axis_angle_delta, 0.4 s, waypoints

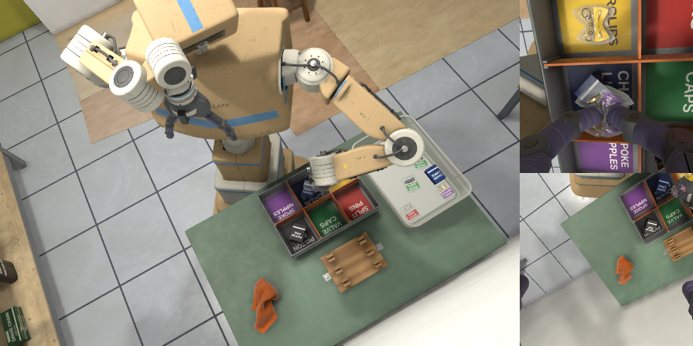R 255 44 618, 9 0 -100, 0 100 0, 126, tips 0 -74 146, 0 74 147. L 176 299 120, -15 -7 -99, 83 53 -16, 2, tips 0 9 144, 0 -10 145. Base. Camera 658 330 1440, -36 -16 -92, -10 99 -13

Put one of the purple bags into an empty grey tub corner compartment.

right position: 0.0 -0.1 0.0; rotation: 0.92 0.00 0.38 0.1
left position: 4.9 -11.4 -1.6; rotation: 0.40 -0.90 0.17 7.8; gripper: 0.0; thumb: 0.0 -0.8 -0.3; index: 0.0 1.1 -0.5
base: 0.0 0.0 0.0
